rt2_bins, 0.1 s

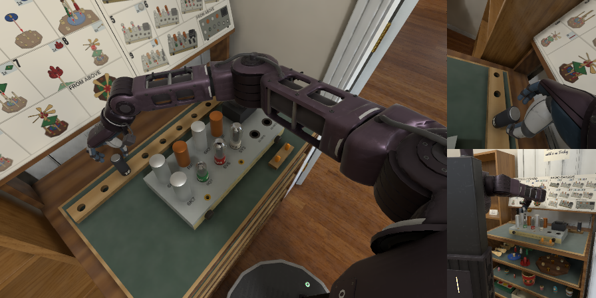R 631 -237 111, 0 0 -100, 89 46 0, 47, tips 12 9 105, 20 69 106, 5 70 105, -9 34 55, -18 33 50. Base. Camera 255 -15 614, 17 -54 -83, -96 -29 -1

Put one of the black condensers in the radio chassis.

0 128 128 121 128 128 128 105 128 128 128 128 128 128 128 128 128 128 128 128 128 128 128 128 128 128
